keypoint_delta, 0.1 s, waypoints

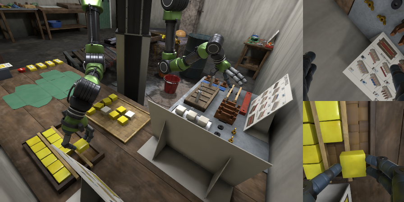R -237 529 396, 0 100 1, 58 -1 81, 41, tips 0 -29 145, 12 29 147, -12 29 147. L 480 335 681, 60 56 -57, 20 59 79, 126, tips 0 75 145, 12 -74 147, -12 -74 147. Base. Camera 622, 6 58 81, 99 -11 0

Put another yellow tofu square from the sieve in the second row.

R467502474507500511492501486t500507499i500496499m500495499 L500499500499501501500502501i500500500m500500500 B500500500
